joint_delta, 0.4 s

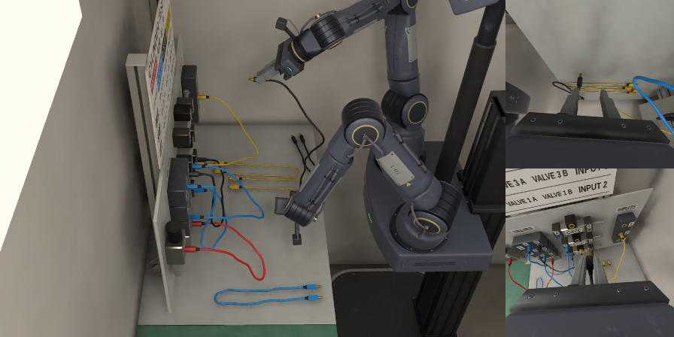R joints -25 11 19 89 -57 68 60, 501 -94 466, 72 -11 -68, -15 -99 -1, 13. L joints -28 46 -35 116 74 52 25, 411 29 90, 2 -71 -70, 100 -5 8, 39. Torso joints 569. Base. Camera 554 1254 1466, -2 -71 -71, -100 2 0

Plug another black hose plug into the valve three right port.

R499500501500500502501487 L501500500500500500499500
